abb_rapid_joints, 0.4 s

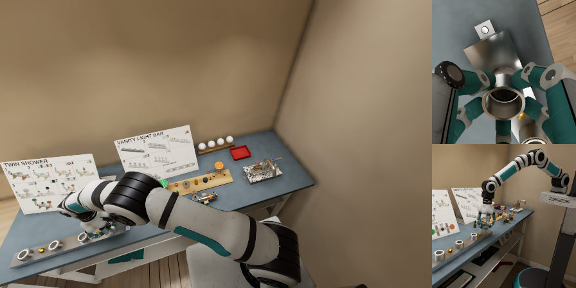R joints -58 63 65 0 51 -44, 417 575 77, 0 0 -100, -21 98 0, 39, tips 0 -28 146, 26 -9 146, 16 22 146, -17 22 146, -26 -9 146. Torso joints 863. Base. Camera 18 167 910, 66 -21 -72, -30 -95 0
MoveAbsJ [-58.1,63.3,65.5,-0.1,50.9,-44.0], vmax, fine, tool0;
g_MoveTo 38.6;
Set_thumb [0.0,-27.6,145.9];
Set_index [25.6,-9.2,145.6];
Set_middle [16.2,21.6,146.0];
Set_ring [-16.7,21.7,146.1];
Set_little [-26.3,-9.0,145.8];
Set_torso [863.3];
Set_base [0.0,0.0,0.0];

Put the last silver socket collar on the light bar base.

MoveAbsJ [-58.2,63.1,66.0,-0.2,50.6,-43.9], vmax, fine, tool0;
g_MoveTo 23.7;
Set_thumb [0.0,-17.1,141.5];
Set_index [13.0,-5.3,139.9];
Set_middle [9.0,11.0,140.4];
Set_ring [-9.9,10.7,140.1];
Set_little [-12.2,-5.5,139.7];
Set_base [0.0,0.1,0.0];
